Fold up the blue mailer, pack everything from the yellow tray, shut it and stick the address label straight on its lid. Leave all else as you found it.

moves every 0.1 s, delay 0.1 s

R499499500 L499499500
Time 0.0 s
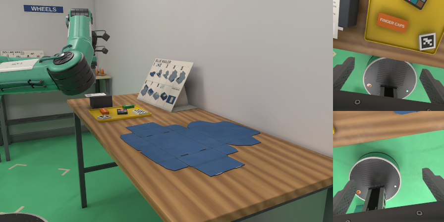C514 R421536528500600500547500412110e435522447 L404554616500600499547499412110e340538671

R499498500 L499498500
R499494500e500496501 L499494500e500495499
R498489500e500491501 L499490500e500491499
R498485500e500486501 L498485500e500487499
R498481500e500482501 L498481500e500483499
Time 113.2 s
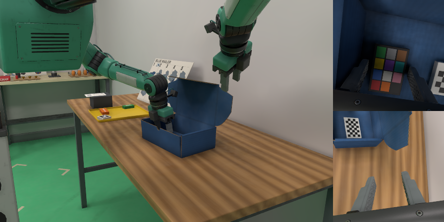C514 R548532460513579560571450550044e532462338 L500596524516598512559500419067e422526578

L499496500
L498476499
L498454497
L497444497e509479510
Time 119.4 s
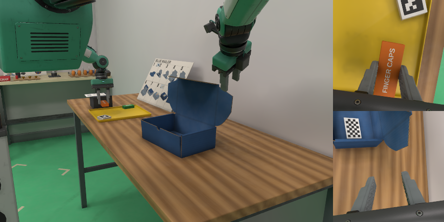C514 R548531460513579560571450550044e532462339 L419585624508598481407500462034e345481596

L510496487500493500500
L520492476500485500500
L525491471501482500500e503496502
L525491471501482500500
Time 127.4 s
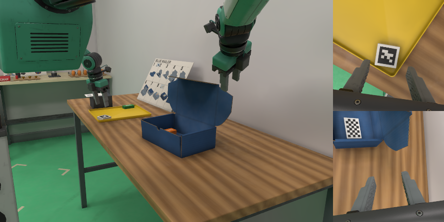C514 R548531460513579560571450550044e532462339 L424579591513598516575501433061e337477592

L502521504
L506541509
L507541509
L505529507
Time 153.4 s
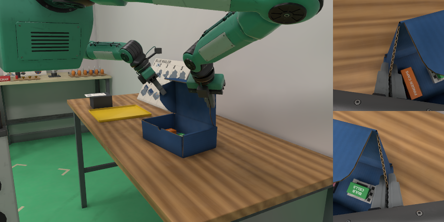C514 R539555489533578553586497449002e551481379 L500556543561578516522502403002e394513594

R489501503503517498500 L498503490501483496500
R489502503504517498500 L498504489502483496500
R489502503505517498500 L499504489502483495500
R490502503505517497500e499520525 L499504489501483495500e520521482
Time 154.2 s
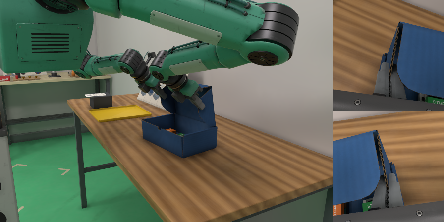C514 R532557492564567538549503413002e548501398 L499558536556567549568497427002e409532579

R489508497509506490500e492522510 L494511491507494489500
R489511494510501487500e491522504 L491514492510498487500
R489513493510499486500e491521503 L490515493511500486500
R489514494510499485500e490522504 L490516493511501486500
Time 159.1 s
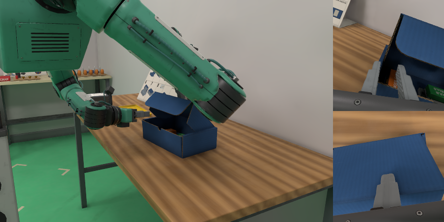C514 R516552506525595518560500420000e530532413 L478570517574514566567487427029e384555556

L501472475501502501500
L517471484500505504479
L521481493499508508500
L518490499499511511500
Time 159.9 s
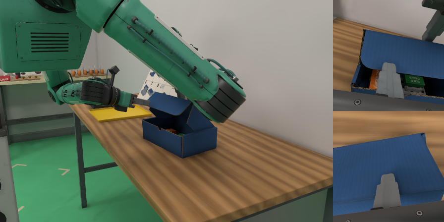C514 R516552506525595518560500420000e530532413 L487558510582532548551498414000e389552560

L505498501
hold
L499499499500500500500
hold
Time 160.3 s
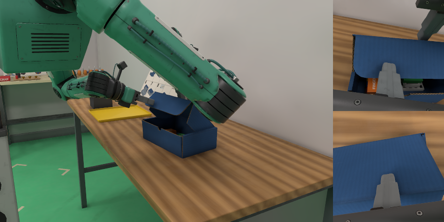C514 R516552506525595518560500420000e530532413 L489557510583537542545500411000e391551562

hold
R497503498 L503505503
R494506496500501500500 L506511506500501500500
R493508495 L505516505
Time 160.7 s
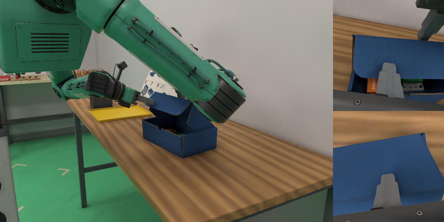C514 R515553505525595518560500420000e530533413 L490559511583538542545500411000e390550563

R493508495 L502518502
R493510494 L502519501
R493511494 L502519501e499499501
R493511495 L500517500
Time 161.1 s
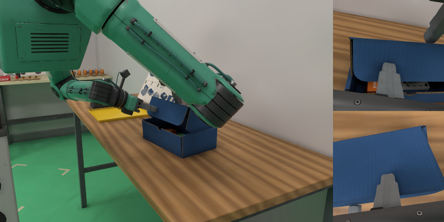C514 R513557503525595518559500419000e528536410 L491567512583538541544500410000e389551563

R494510496 L499514499
R495509496 L498512498
R496508497 L498511499
R497505498 L498507499
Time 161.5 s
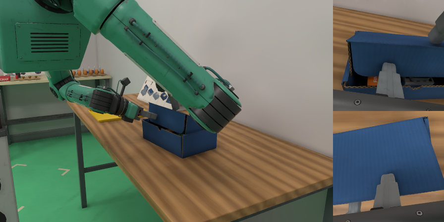C514 R510562502525595518559500419000e526537408 L491573512583537541544500410000e387551562

hold
hold
hold
R498505498 L483493491499499501500e495501499
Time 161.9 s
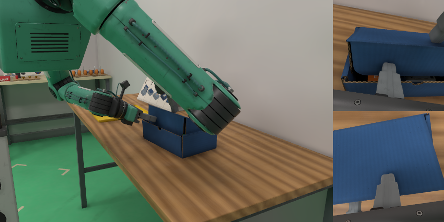C514 R510563502525595518559500419000e526538408 L491574512583538541544500410000e387551562

R496511496500501500500 L467487485498499503500e487502497
R495516495 L467487498496497507500e484499502
R495519496 L475492517494494511500e487493510
R497519497 L480495527492493513500e489488515
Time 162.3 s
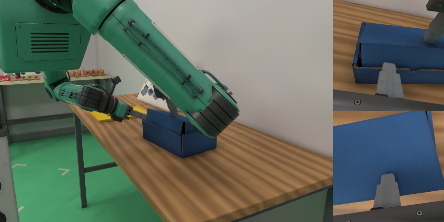C514 R509567501525595518558500419000e525539406 L481571509580543542546500411000e382551562

R498517498 L482496529492493514500e490486516
R499515499 L482495529492493514500e491486516
R498513499 L482495526493493513500e492487515
R499508499 L488497516496496508500
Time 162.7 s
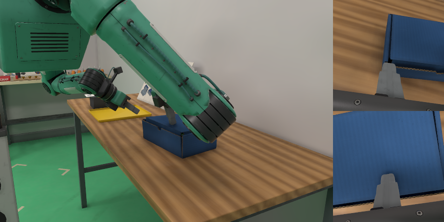C514 R508575500525595518558500419000e523541404 L473569522565563542555499417000e377546569

R499503499
hold
L500499499500499500500
hold
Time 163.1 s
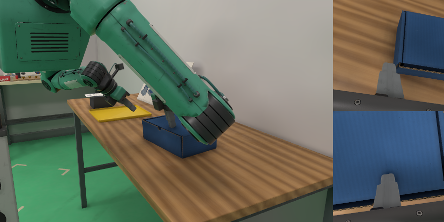C514 R508577500525595518558500419000e522542403 L470568526559569542558500418000e376543571

R501498498 L503500500499500501500
R509486494500501498500 L519503507497499507500
R521474489500501496500 L537504514495498513500
R535481483500501494500 L546504516493497516500e551500499
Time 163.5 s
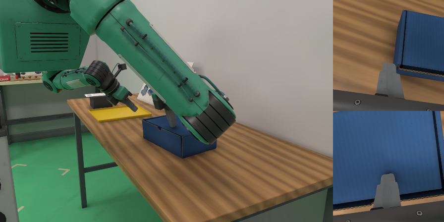C514 R510573498527595518558499418000e525539402 L475569528553575541559502419000e384545570

R546495478501502492500 L546505515492497517500e552498498
R544508477501502492500 L541511514493498515500e543499495
R536514480500501494500 L532516511495499511500e533499494
R520515489500500496500 L518516507497499506500
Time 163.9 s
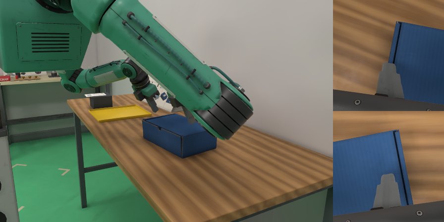C514 R527571491536592518556494417000e529535392 L493573534534588534561507421000e400544569

R506513497500500498500 L506512503
R500511501 L500511501
R500513501 L499513501
hold
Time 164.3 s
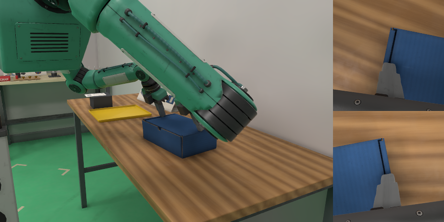C514 R532575488540590518555492417000e528534388 L498577536530590532561508421000e404544568

L499511501
R500505499e502499501 L498504500
R499496499e504496501 L497495500
R499484499e505494502 L497483499
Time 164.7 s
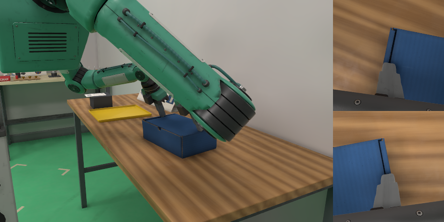C514 R532576488540590518555492417000e529534388 L498577536530590532561508421000e405544568

R498474499e506493503 L497474499500500500500
R497479498 L497481498
R498492499 L498493499
hold
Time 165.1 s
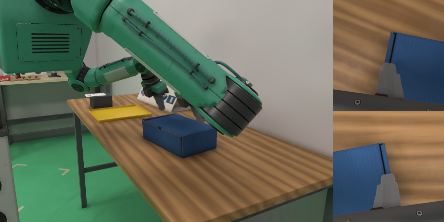C514 R532568488539590518555492417000e531532389 L497570536529590532561508421000e406543569

hold
hold
hold
R498499500 L499499499
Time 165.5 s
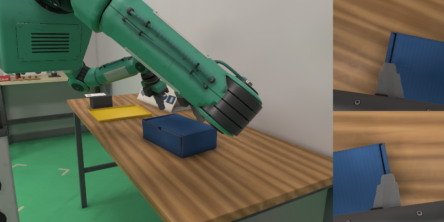C514 R532568488539590517555492417000e531532389 L497570536529590532561508421000e406543569

R498499500
hold
hold
R499496501499494501500 L482496515504506501500
R499492503498488503500 L465493531509511501500
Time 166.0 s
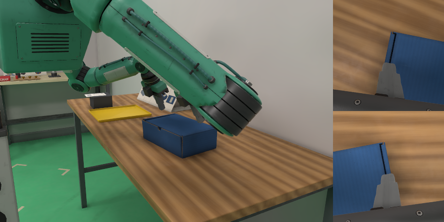C514 R532568488539590517555492417000e531532389 L497570536529590532561508421000e406543569

R498490505497485503500 L457492538511513501500e452473535
R498490505497485503500 L457492537511513502500e451468533
R499491504497485503500 L459491537510513502500
R500491504498486503500 L459492536510513502500
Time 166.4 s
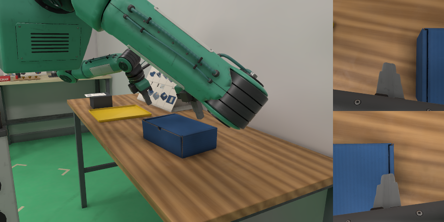C514 R532564490530593521573492432000e535526389 L479567553534585540543523413000e381529585

R499492504498486503500 L459493536511513502500
R499491504497485503500 L459493535511513502514
R498492504497485503500 L459494536511513501508
R498492504498485503500 L460497536510513501500
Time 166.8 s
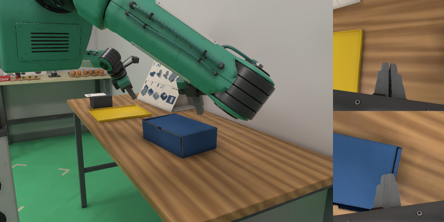C514 R531561492521595523586493450000e538522390 L462564569541579546525538411014e357509592

R499493504498485503500 L459499536510513502500
R499493505498485502500 L460499535511513502513
R498493506498485502500 L460499535511513502500
R497494507498485502500 L459500535510513501518
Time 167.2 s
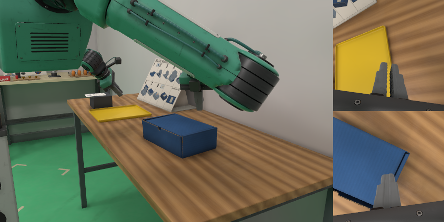C514 R531558495512596524596495471000e540519392 L444564585549572549506553415018e337483592

R497494507499485502500 L460499535510513501500
R496495507499485502500 L460499535511513501507
R497495507499485502500 L461499535511513501500
R496496508500485501500 L461499535510513502507e490467489
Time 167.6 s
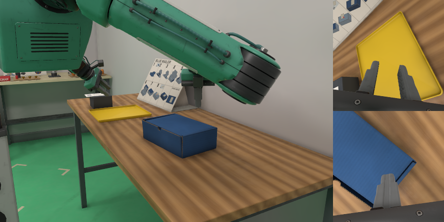C514 R529556499504597523600497494000e541517395 L427564600557566549490565425032e329461588

R495496510500485501500 L460499535510513502500
R494496510500485501500 L460499535511513501507
R495497510501485501500 L460499534511513501500
R494498511501485501500 L461499534511513501506
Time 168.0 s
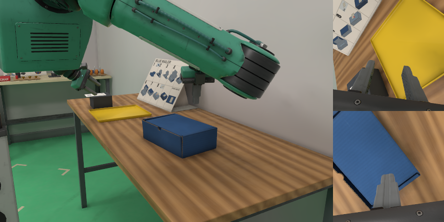C514 R528554503498597523599499514000e542516399 L412564614564560547476574438046e326452584

R494498511501485501500 L461499534511513502500
R495498511501485501500 L461499534510513502507
R494498511501485501500 L461499534510513501500
R494498511501485501500 L461500533510513501507
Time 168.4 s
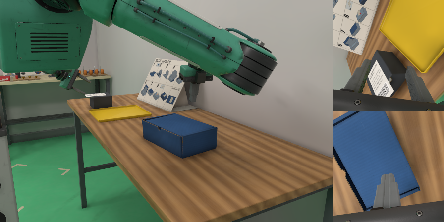C514 R525554509491597523592500539000e543514406 L392564632572554543462583458059e325449582

R494498511501485500500e502494515 L461500533510514502500
R494498510501486500500 L465499530510512502500
R496499506500492501500 L478498518506507501500
R498499501500497501500 L492498505
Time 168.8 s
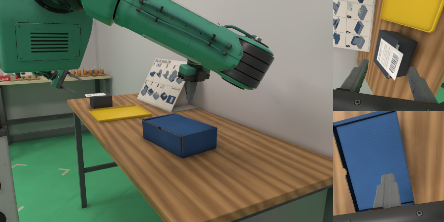C514 R523554514485597521582500558000e543513411 L376565646579550536455586478066e327453585

L500498499501500500500
hold
hold
hold
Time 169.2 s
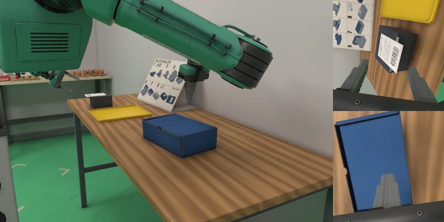C514 R523554514484597521581501558000e543513411 L376565647579550536454587479066e327454585

hold
L503509503503500493484
L506520506506501487469
L507527508507501485500
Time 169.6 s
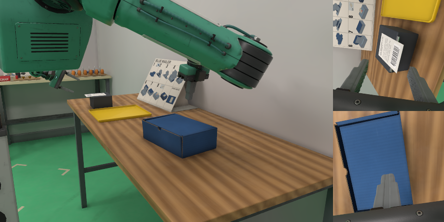C514 R523553514484597521581501558000e543513411 L377568648582544537460590482054e328463587

L507525510506501486483
L512519509505500489500
L518511509504500492496
L521505508503500495500
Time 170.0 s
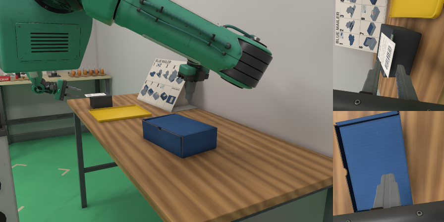C514 R522554514485597521581501558000e543513411 L380577652589526538476596489026e332478589

L519502507502499497500
L511500504
L503499501500500500500
hold
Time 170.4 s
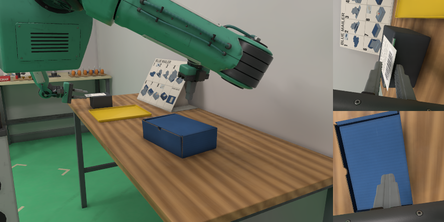C514 R523554514484597521581501558000e543513411 L388579655590520539482598492022e335485590

L500498498500500500478
hold
hold
R500499499 L499500499
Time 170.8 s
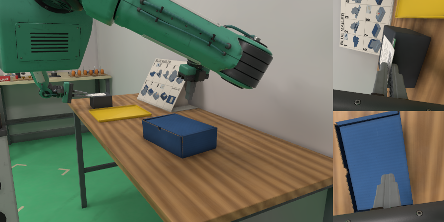C514 R523553514484597521581501558000e543513411 L388579655590520539482598492000e335485590

L499498499
L496486497
L493471496
L491463495
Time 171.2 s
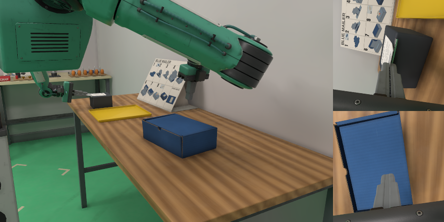C514 R523554514484597521581501558000e543513411 L388577655590520539482598492000e334483590

L493464495
L496478496
L499493498
hold
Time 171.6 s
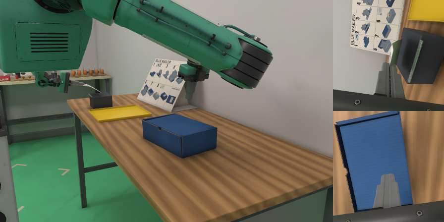C514 R523553514485597521581501558000e543513411 L385564654590521539481598492000e330470589

hold
hold
hold
L500497498
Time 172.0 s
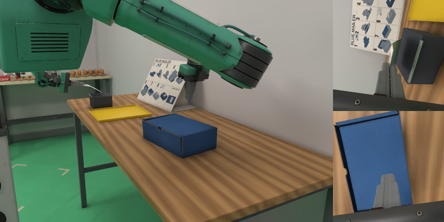C514 R523553514484597521581501558000e543513411 L385564654590520539481598492000e330470589

L499497498
hold
L500498498
L500498498
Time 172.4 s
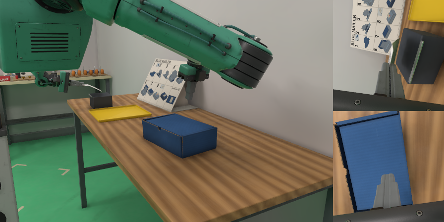C514 R523553514484597521581501558000e543513411 L385564654590520539481598492000e330470589

hold
L507499489
L521498473500499500500
R501499498 L531497461500498500500
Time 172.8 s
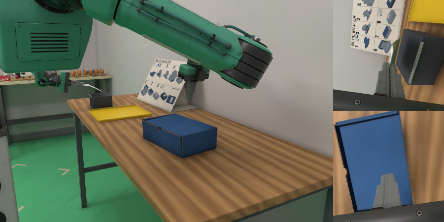C514 R523553514484597521581501558000e543513411 L386564652590520539481598492000e330469588

L535497456500498500500
L535497457501498500500
L534498458
L534498457500499500500
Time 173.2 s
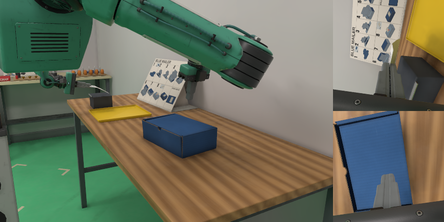C514 R523553514484597521581501558000e543513411 L400563635588521542481598491000e329464588

L534498458500498500500
L534498458
L534497457500499499500
L534497457500499499500
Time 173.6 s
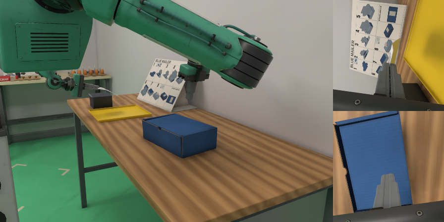C514 R523553514484597521581501558000e543513411 L415563617587521544481598491000e329466588

L534498457500498500500
L534498457
L534498458500499500500
L535498458500499500500
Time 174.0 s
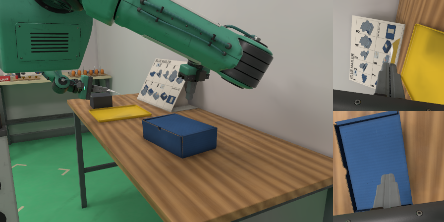C514 R523553514484597521581501558000e543513411 L432562597586521546482598490000e333477590

L534498458500498500500e518535505
L533498457
L535498457500499500500
L534499457500498500500
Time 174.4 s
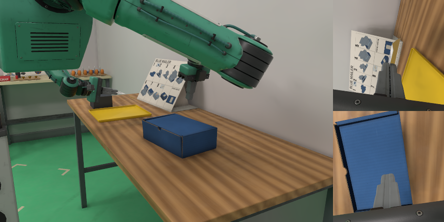C514 R523553514485597521581501558000e543512411 L445561581585521548482598490000e339489591

L534498457
L534498457500499500500e534548494
L534498457500498500500e538548492
L534498457e541548488
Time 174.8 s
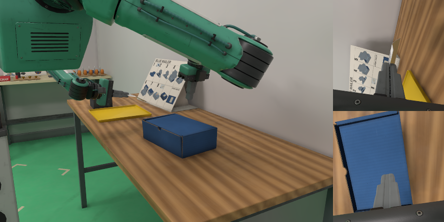C514 R523553514485597521581501558000e543513411 L462561560584521551482598489000e355514589

L534498458500498500500e542547484
L534498457e544545479
L534498457500499500500e545542475
L534498457500499499500e546539472
